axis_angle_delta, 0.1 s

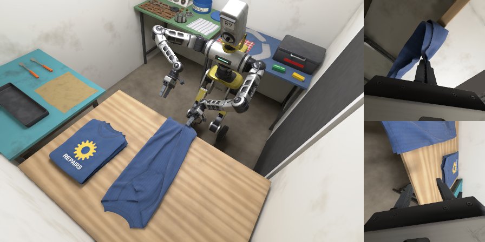R 496 -211 908, 77 0 -64, 64 0 77, 61. L 528 16 805, 100 0 -9, 8 51 86, 3. Base. Camera 1217 326 1841, -53 -28 -80, -55 83 8

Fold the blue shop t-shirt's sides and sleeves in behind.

right position: 0.0 0.0 0.0
left position: -0.1 0.0 0.2; rotation: 0.33 -0.94 0.00 0.5; gripper: 1.3
base: 0.0 0.0 0.0
